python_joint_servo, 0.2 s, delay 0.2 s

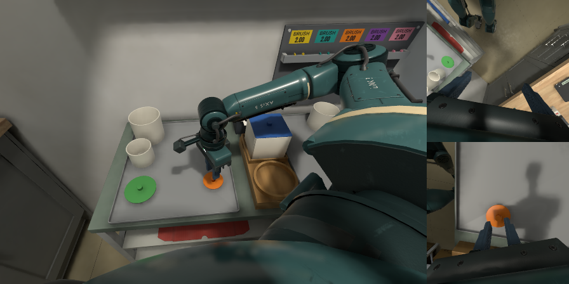R joints 87 67 -107 124 -103 74 -21, 352 -271 913, 0 0 -100, 98 -17 0, 27. L joints 151 59 -112 109 -51 109 -129, 331 279 1273, 0 0 -100, 0 100 0, 110. Torso joints 446. Base. Head -40 45. Camera 91 -52 1377, 54 -46 -71, -65 -76 0
right.servo_j([1.514, 1.172, -1.873, 2.166, -1.793, 1.292, -0.366])
right.gripper.move(0.027)
left.servo_j([2.631, 1.030, -1.963, 1.908, -0.896, 1.903, -2.255])
left.gripper.move(0.110)
torso.move(0.446)
base.move(0.000, 0.000, 0.000)
head.move(-0.702, 0.787)

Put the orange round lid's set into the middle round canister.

right.servo_j([1.484, 1.164, -1.883, 2.152, -1.823, 1.265, -0.364])
